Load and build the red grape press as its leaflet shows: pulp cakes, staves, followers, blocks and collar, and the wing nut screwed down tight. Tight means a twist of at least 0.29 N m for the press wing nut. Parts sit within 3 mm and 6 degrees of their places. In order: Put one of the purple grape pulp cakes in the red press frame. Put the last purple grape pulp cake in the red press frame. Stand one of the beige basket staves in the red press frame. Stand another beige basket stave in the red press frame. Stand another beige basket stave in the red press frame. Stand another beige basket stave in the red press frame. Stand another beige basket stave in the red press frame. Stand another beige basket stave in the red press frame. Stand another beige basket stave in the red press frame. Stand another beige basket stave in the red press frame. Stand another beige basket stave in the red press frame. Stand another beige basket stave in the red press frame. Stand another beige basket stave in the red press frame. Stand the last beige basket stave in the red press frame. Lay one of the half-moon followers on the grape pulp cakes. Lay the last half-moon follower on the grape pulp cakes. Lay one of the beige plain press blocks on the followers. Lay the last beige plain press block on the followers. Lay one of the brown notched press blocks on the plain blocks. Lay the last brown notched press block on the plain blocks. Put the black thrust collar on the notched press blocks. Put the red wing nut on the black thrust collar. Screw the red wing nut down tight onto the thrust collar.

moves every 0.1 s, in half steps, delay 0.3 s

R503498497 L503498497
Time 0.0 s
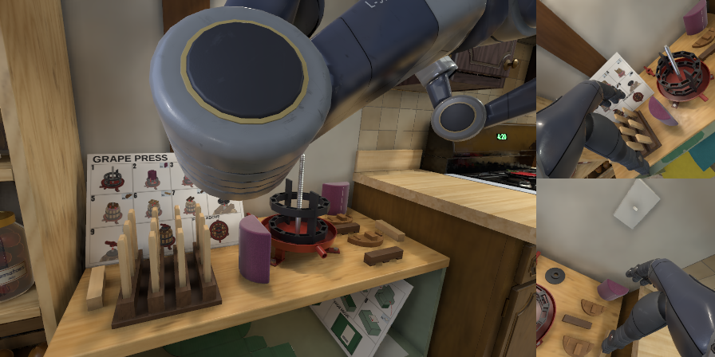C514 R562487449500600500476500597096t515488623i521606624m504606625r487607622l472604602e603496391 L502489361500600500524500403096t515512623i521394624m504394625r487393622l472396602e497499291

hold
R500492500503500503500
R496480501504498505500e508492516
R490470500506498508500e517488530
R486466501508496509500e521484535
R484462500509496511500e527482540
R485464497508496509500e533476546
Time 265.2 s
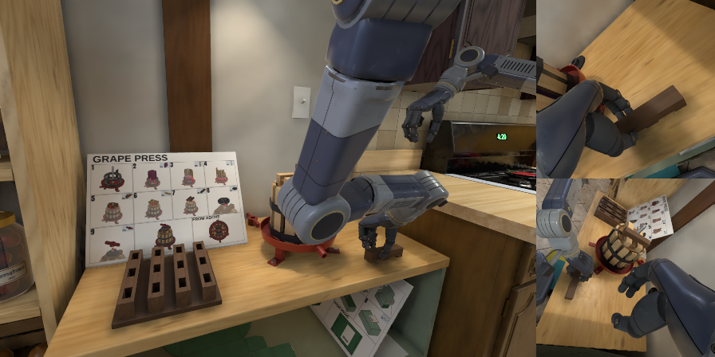C514 R611509435500600499401500487032t515523624i524570625m506570625r490540566l479539560e691482394 L579582410500600500538500408021t515470624i523435625m506435625r490460561l479460555e520533347

L500390497e507476546
L500390497e511472551
L500404497m500510496r500499498l500499498e514472548
R499498496 L499426498e512476540
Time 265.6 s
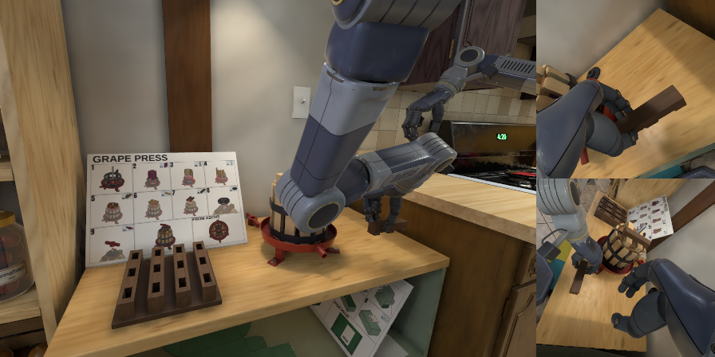C514 R611509436500600499401500487032t515523624i524570625m506570625r490540566l479539560e691482394 L579560410500600500538500408021t515470624i524435625m506435625r490459558l478459553e520529355

L499442498e510478531
L503444497502500499500r500498499e497458549
L504446499e466408590
L496450498e450370606
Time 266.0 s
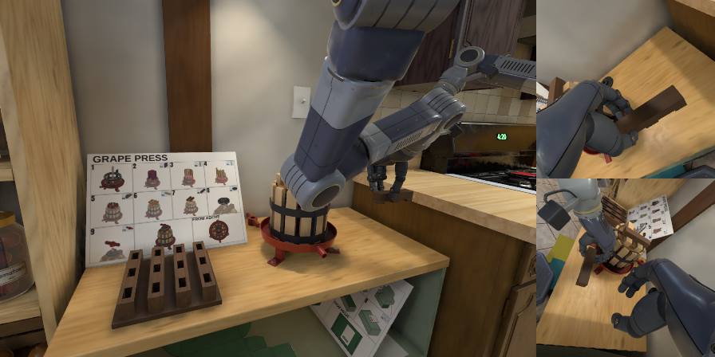C514 R611509435500600499401500487032t515523624i524570625m506570625r490540566l479539560e691482394 L579541410500600500538500408021t515470624i524435625m506435625r490458556l478458551e522523364

L489452499498498501500e462378580
L493452498e482404551
L496450495497498500500e489416537
L485440497500488500500e484392537
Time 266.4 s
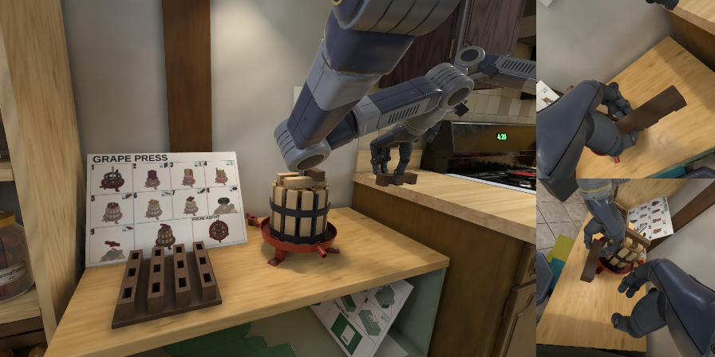C514 R611509435500600499401500487032t515523624i524570625m506570625r490540566l479539560e691482394 L579530410500600501538501408021t515470624i524435625m506435625r490457555l478458551e515501382

L466432500500478500500e476368530
L453448503500468500500e469384515
L447476502499464498500e470422501
L444492502499462498500e475448495
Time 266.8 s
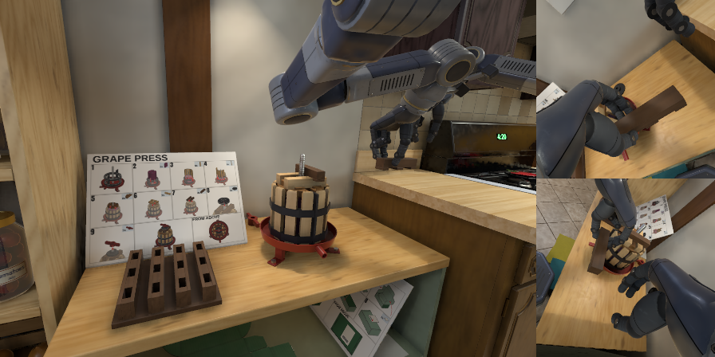C514 R611509435500600499401500487032t515523624i524570625m506570625r490540566l479539560e691482394 L576518410500600501544501410021t515470624i524435625m506435625r490457555l478458551e511478390

Re497498503 L444496502498462501500e475458492
L446498500498464501500e477454491
L446500500500464500500e474452488
L447498502500462500500e477454488
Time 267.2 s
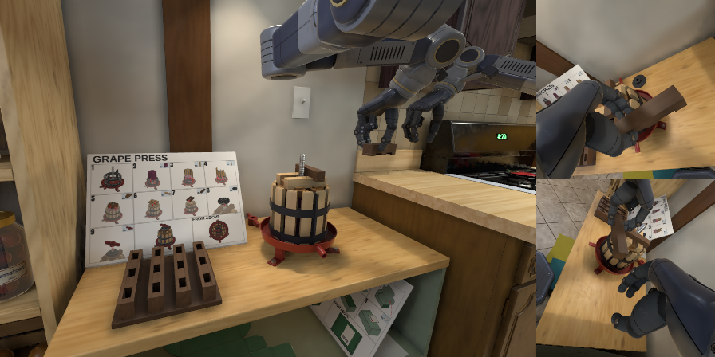C514 R611509435500600499401500487032t515523624i524570625m506570625r490540566l479539560e691482394 L565513411500600500567500425021t515470624i524435625m506435625r490457555l478458551e505464389

L446498500500462500500e480448485
L444500502500462500500e480446482
L446498500500464500500e482450481
L446496500500464500500e486450480
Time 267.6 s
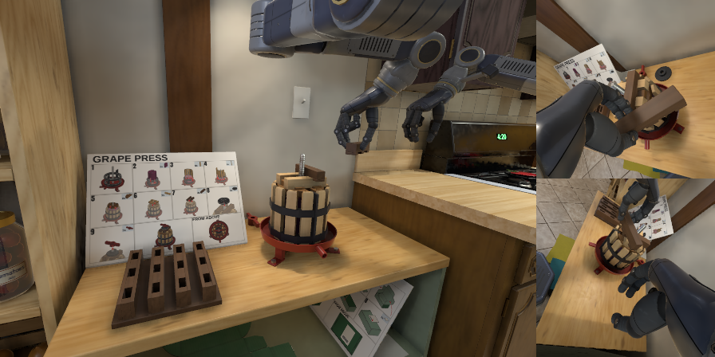C514 R611509435500600499401500487032t515523624i524570625m506570625r490540566l479539560e691482394 L553513412500600500585500447021t515470624i524435625m506435625r490457555l478458551e500453387

L446498500500462500500e488450479
L446498500500462500500e492458481
L444498502500462500500e486478483
L444498502500464500500e479496487
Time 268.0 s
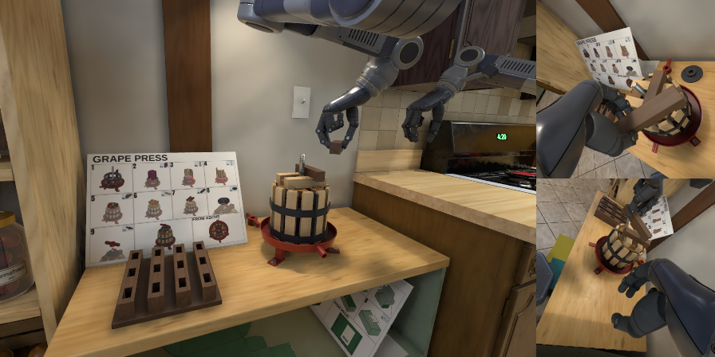C514 R611509435500600499401500487032t515523624i524570625m506570625r490540566l479539560e691482394 L542513412500600500596500473021t515470624i524435625m506435625r490457555l478458551e497442382

L444500502500464500500e477504488
L446500500500462500500
L446500500498462501500e484496487
L446506500498464501500e490486488
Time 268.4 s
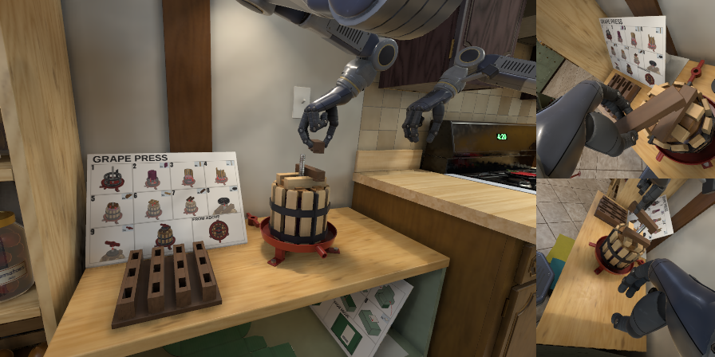C514 R611509435500600499401500487032t515523624i524570625m506570625r490540566l479539560e691482394 L530513413500600500600500501021t515470624i524435625m506435625r490457555l478458551e492439378

L449518501501464502500e491496492
L471546503501474502500e496524508
L501574507500488500500e510548525
L525566511500496500500t501481494e524546532
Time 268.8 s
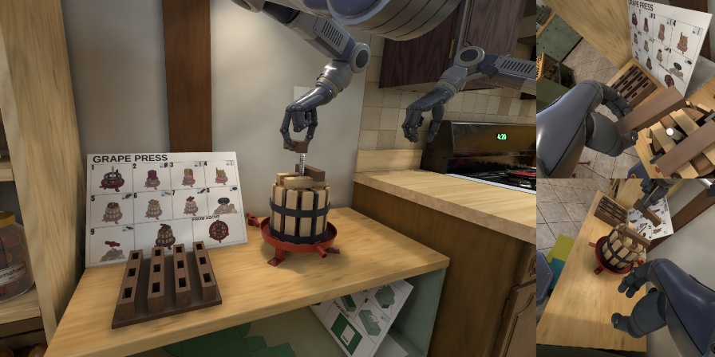C514 R611509435500600499401500487032t515523624i524570625m506570625r490540566l479539560e691482394 L518514414500600499596500529021t515470624i524435625m506435625r490457555l478458551e489438376

L536538512
L526516507
L510504500
hold
